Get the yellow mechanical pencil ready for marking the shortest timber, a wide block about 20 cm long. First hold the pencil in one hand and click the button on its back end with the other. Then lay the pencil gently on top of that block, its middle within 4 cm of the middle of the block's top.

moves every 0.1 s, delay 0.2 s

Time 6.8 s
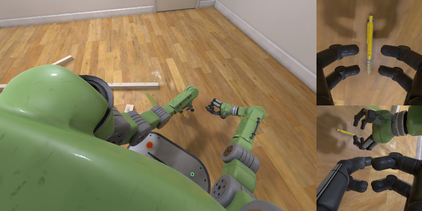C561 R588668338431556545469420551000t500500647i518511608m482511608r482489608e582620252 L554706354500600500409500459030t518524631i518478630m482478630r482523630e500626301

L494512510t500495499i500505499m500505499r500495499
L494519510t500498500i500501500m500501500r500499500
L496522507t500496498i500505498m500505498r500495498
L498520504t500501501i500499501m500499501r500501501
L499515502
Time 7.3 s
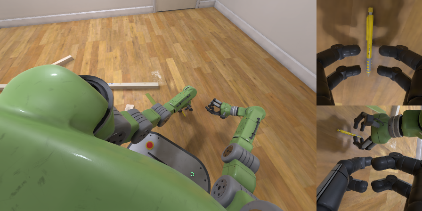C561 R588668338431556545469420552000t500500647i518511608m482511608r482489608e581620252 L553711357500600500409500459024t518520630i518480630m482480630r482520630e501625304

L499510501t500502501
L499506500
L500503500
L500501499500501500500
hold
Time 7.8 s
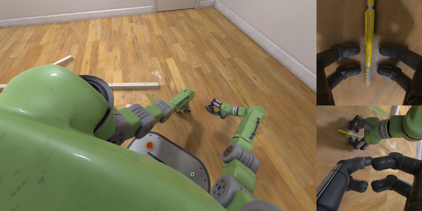C561 R588668338431556545469420552000t500500647i518511608m482511608r482489608e581620252 L552718358500600500409500459025t518521631i518480630m482480630r482521631e504623308

Lm500499500
Lt500496500i500502500m500502500r500497500
L499500499t500494500i500505500m500505500r500495500
hold
Li500505500m500505500r500495500
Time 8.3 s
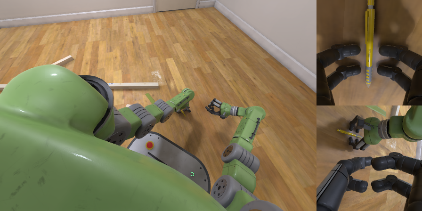C561 R588668338431556545469420551000t500500647i518511608m482511608r482489608e581620252 L552718358500600500409500460023t518519630i518480630m482480630r482520630e504622308

Lt500498500i500505500m500505500r500495500
Lt500498500r500495500
Lt500497500i500504500m500504500r500495500
Lt500497500i500504500m500504500r500495500
Lt500496500i500504500m500500501r500500501
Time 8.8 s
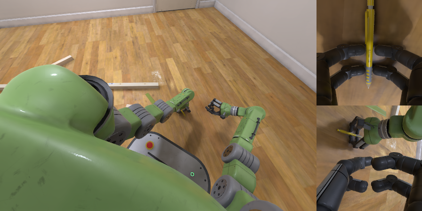C561 R588668338431556545469420551000t500500647i518511608m482511608r482489608e582620252 L552718358500600500409500460011t518514630i518487630m482487630r482513630e504623308

L500500500t500501500i500501500m500501500r500499500
Lt500497497i500507496m500507496r500493496
Lt500493494i500513491m500514491r500486491
R499499500 L500499500t500489493i500517489m500518489r500482488
R495497502e498503500 L500495500i500515490m500516490
R489494503500499500500e494504500 L500491500i500514492r500483490
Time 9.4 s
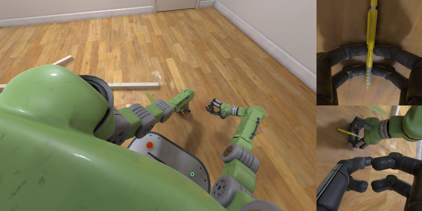C561 R588668338431556545469420552000t500500647i518511608m482511608r482489608e581620252 L552719358500600500409499460005t518512629i518491629m482489630r482511630e504622308

R484492505e491505499 L499489499t500491495
R480491506500499499500e489505499 L500486500500499499500
R475492507500499498500e487503499 L499481500499498498500i500514491e491508493
R472491508500499498500 L496473501498495496500
R470492508500498499500 L491466502495490492500
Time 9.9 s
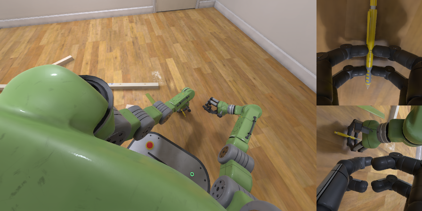C561 R584668343430556544468420551000t500500647i518511608m482511608r482489608e578624255 L552717361500600500409500459004t518511629i518491629m482490629r482510629e503625309

R470491509500498499500 L485460504493485489500
R469494509500498498500 L479462505490481487500
R469495510500498498500 L474466506488481486500
R469498510500498498500 L470471508487481487500
R470499510500498498500 L467475509487481487500
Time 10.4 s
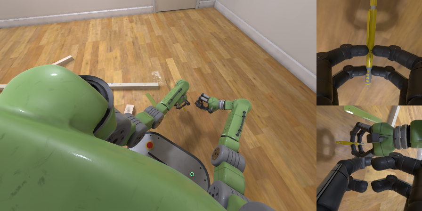C561 R567662344431559542463422551000t500500647i518511608m482511608r482489608e570624252 L547698359517598493420509441004t518511629i518491629m482490629r482510629e491629302

R470502510 L464479509486482488500
R472504511500499499500 L463483509486484489500
R476506510500499499500 L468489508488488492500
R480507508500499499500 L475494506491492495500
R485506506 L486497504495496497500
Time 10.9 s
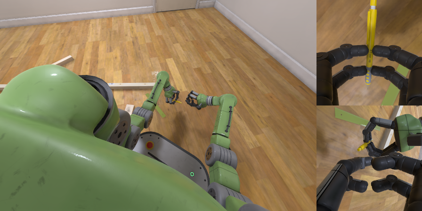C561 R551663350432562540459423550000t500500647i518511608m482511608r482489608e564624254 L530685363543588481446508416004t518511629i518491629m482490629r482510629e478630302

R489505505500499499500
R494503503 L499499500
R498501501500500500500
R500499500
hold
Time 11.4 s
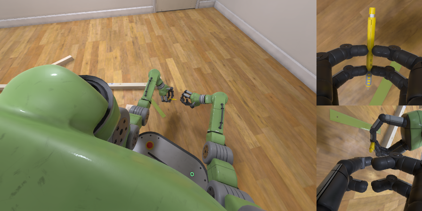C561 R544666353432563538457424550000t500500647i518511608m482511608r482489608e562624256 L524683365549584477453504412004t518511629i518491629m482490629r482510630e474629304

hold
hold
hold
R500498499
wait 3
R492505503
R484509506
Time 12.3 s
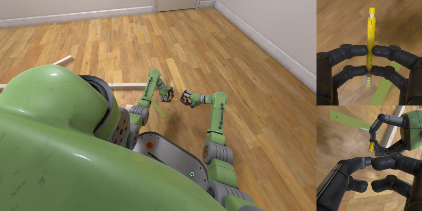C561 R544666353432563538458424550000t500500647i518511608m482511608r482489608e562624256 L524683365549584477452504412004t518511629i518491629m482490629r482510630e474629304

R485509506
R491506504
R494504503
R495503503
R495503503
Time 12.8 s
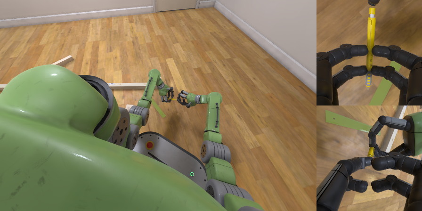C561 R538670355432563538458424550000t500500647i518511608m482511608r482489608e560625258 L524684364549584477452504412004t518511629i518491629m482490629r482510630e474629304

R494503503
Li500516489r500483488
hold
Rt501497502
hold
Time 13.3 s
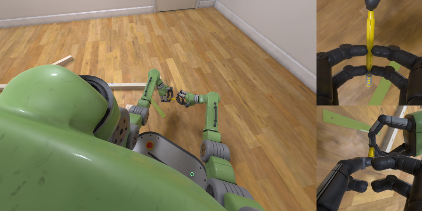C561 R537671357432563538458424550000t500502646i518511608m482511608r482489608e560624258 L523684365549584477453503412004t518510629i518490629m482490630r482510630e474629305

R498501500t501496502
R505496496
R514492491t500496503
R521495490
R523500493t500501500 L498499499500499501500
R516502496 L489499497499495503500
R506500498t500502498 L478499495497490506500
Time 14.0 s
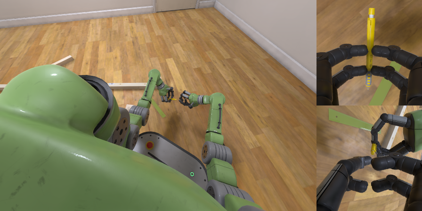C561 R543669354432563538458424550000t500498649i518511608m482511608r482489608e562625256 L524683365549584477453504412004t518510629i518491629m482490629r482510630e474629304

L467500492494484510500
L460500490492479513500
L458501489492476513500
L459501490493475513500
L461501490494475514500
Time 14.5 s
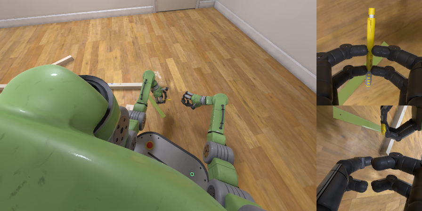C561 R546669353432563538458424550000t500500647i518511608m482511608r482489608e563624256 L508684361541589481478490403004t518510629i518491629m482490629r482510630e471630298

L463502490494474514500t500493496
L464502490495474513500e495503484
L464503491496474512500e495503484
L464503491497473512500e496503484
L464503491498473512500
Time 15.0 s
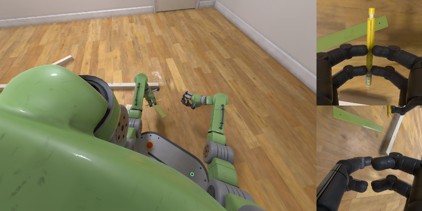C561 R546669353432563538458424550000t500500646i518511608m482511608r482489608e563624256 L488685356527596488528481406004t518510629i518491629m482490629r482510630e466630288

L464505490499473511500
L463506490500473511500
L461507490500473510500
L459508490501473510500
L456511489502474509500
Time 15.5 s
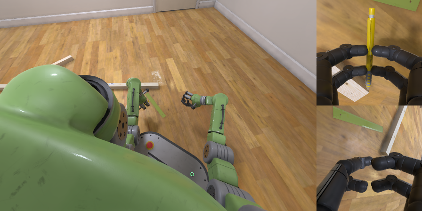C561 R546669353432563538458424550000t500500646i518511608m482511608r482489608e563624257 L468688351512599495573488432004t518510629i518491629m482490629r482510630e464631279

L453515488503477508500
L452520488502486505500
L453524489501495503500
L462526492
L472526494
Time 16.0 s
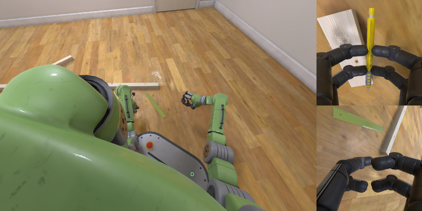C561 R546669353432563538458424550000t500500646i518511608m482511608r482489608e563624257 L444696346501600500593499464004t518510629i518491629m482490629r482510630e464634272

L484521496
L493515498
L499510500
L500507501
hold
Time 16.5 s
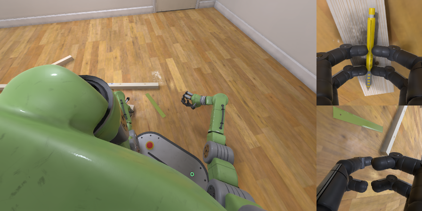C561 R546669353432563538458424550000t500500646i518511608m482511608r482489608e563624257 L433707343500600500593500464004t518510629i518491629m482490629r482510630e463636273

hold
L501501500500500500500t500495497i500512492m500512493r500487491
Lt500498499i500504498m500504498r500495498
Lt500501500i500499500m500499500r500500501
Lt500501500r500501500
Lt500502500i500498500m500498500r500502500
Lt500503500i500498500m500498500r500503500
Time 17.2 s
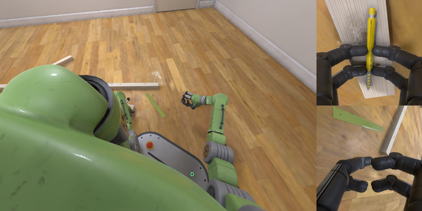C561 R546669353432563538458424550000t500500646i518511608m482511608r482489608e563624257 L433708344500600500593500464004t518511629i518490629m482490629r482511630e463637273

Lt500506500i500493500m500494500r500506500
Lt500510502i500488501m500489501r500511501
Lt500507501
Lt500505502i500492501m500494501r500509501
Lm500498501r500506501
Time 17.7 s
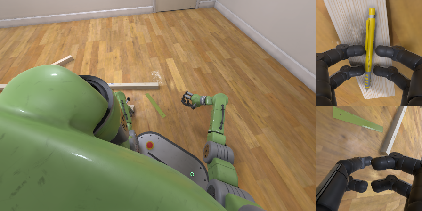C561 R546669353432563538458424550000t500500646i518511608m482511608r482489608e563624257 L433708343500600500593500464017t518517629i518484629m482484629r482516629e463637273

Li500498501
L500499499t500502501i500500501
L500495499i500501500r500501501
L500489499i500502500r500499500
L500480500t500499500r500497500
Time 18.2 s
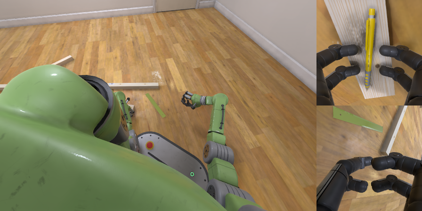C561 R546669353432563538458424550000t500500646i518511608m482511608r482489608e563624257 L433708343500600500593500464029t518522631i518477631m482478630r482525630e463637273

L501471500t500503500i500497500m500496500r500501500
L502461500t500508499i500491500m500491500r500507500e500494500
L503454499r500507500e500494501
Re500500500 L505451498t500505500e500489501
L507452497t500502500
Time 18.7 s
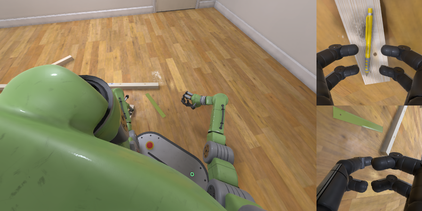C561 R546669353432563538458424550000t500500646i518511608m482511608r482489608e563624257 L434696343500600500593500464034t518526631i518475631m482475631r482526631e463635272

L509460497
L509471496
L506483498
L502494499
hold
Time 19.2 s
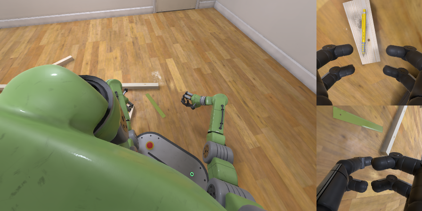C561 R546672356432563538458424550000t500500646i518511608m482511608r482489608e564627260 L438677345500600501593501464046t518531631i518469631m482469631r482531631e464631274

hold
hold
hold
hold
hold
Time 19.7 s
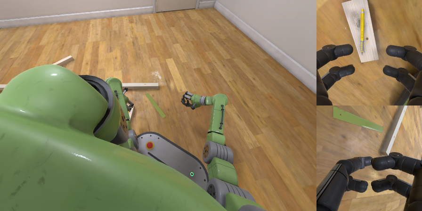C561 R546672356432563538458424550000t500500646i518511608m482511608r482489608e564627260 L439675344500600500593500464046t518531631i518469631m482469631r482531631e464630274

hold
hold
hold
hold
hold
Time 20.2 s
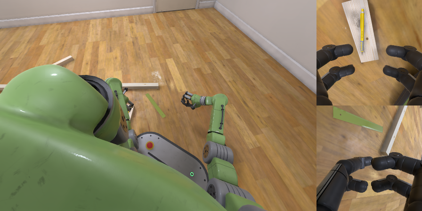C561 R546672356432563538458424550000t500500646i518511608m482511608r482489608e564627260 L439675344500600500593500464046t518531631i518469631m482469631r482531631e464630274

done
